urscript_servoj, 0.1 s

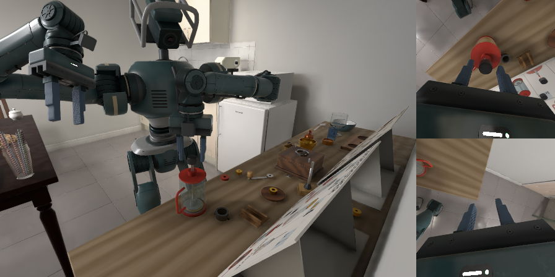R joints 122 78 -83 129 -86 105 5, 366 -334 333, 44 -14 -89, 61 -68 41, 42. L joints 92 4 -83 92 -87 97 -130, 390 -64 184, -1 -1 -100, 62 79 -1, 50. Torso joints 364. Base. Camera 864 -291 446, -80 47 -37, 51 86 0
servoj([2.1371, 1.3547, -1.4566, 2.2569, -1.5013, 1.8353, 0.0885]) # right
rq_move(157) # right
servoj([1.6061, 0.0783, -1.4411, 1.6030, -1.5199, 1.6946, -2.2752]) # left
rq_move(140) # left
set_torso([0.364])
set_base([0.000, 0.000, 0.0000])

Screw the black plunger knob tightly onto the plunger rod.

servoj([1.6373, 0.1041, -1.4115, 1.6438, -1.5123, 1.7042, -2.2580]) # left
